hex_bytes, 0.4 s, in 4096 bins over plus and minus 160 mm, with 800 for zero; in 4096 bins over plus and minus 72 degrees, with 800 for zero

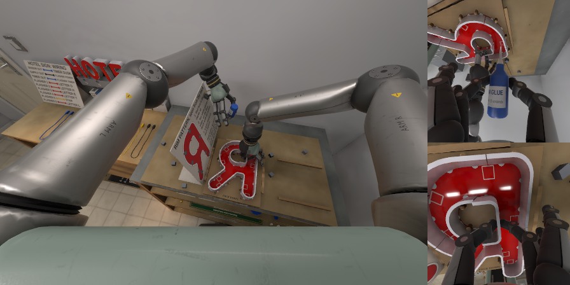R 170 660 362, 9 100 -1, 97 -8 -24, 0, tips 0 -10 145, 23 82 144, 0 8 146, -23 78 145. L 82 481 499, 52 78 -35, 56 0 83, 27, tips 0 24 144, 23 -78 145, 0 -21 146, -23 -78 145. Base. Head 0 55. Camera 730, 0 82 57, 100 0 0

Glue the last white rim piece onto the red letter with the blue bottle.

7FC7F087D800800800FED800800800800800800800800800800800800800800800800800800E73800800800800800800800800800800800800800800800800800
